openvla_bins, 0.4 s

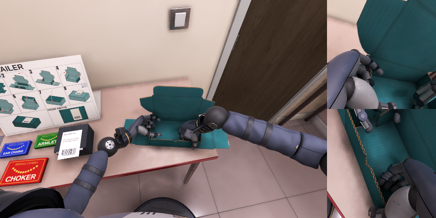R 107 145 679, 6 81 58, -57 -44 69, 42, tips 15 18 125, 21 75 125, 4 75 125, -13 76 121, -28 78 109. L -24 77 694, 93 17 34, 6 82 -57, 36, tips 16 -11 125, 16 -81 125, 6 -44 74, -10 -40 66, -21 -39 60. Base. Head 9 54. Camera 662, 0 -58 -81

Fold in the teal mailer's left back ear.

128 128 128 128 128 128 135 128 128 128 128 128 128 128 128 128 128 128 128 128 128 128 131 130 130 130 128 128 99 127 129 127 128 128 128 128 128 128 128 128 128 128 128 128 128 128 128 128 128
